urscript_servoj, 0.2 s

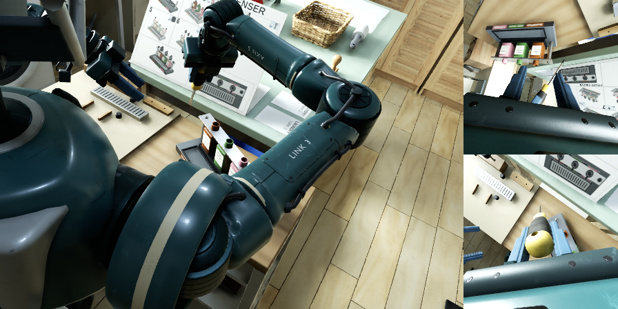R joints 101 26 -91 92 -91 70 30, 540 -21 1053, 33 28 -90, 62 -78 -2, 33. L joints 91 59 -91 122 87 -44 4, 453 96 1020, 35 -62 -70, 87 50 0, 45. Torso joints 389. Base. Camera -166 -300 1536, 71 16 -69, 37 -91 16
servoj([1.7681, 0.4490, -1.5961, 1.6009, -1.5930, 1.2213, 0.5196]) # right
rq_move(179) # right
servoj([1.5921, 1.0287, -1.5899, 2.1342, 1.5254, -0.7693, 0.0775]) # left
rq_move(150) # left
set_torso([0.389])
set_base([0.000, 0.000, 0.0000])

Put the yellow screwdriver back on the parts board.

servoj([1.6650, 0.5206, -1.5373, 1.6235, -1.5189, 1.1165, 0.1075]) # right
rq_move(254) # right
set_base([0.000, 0.000, -0.0004])
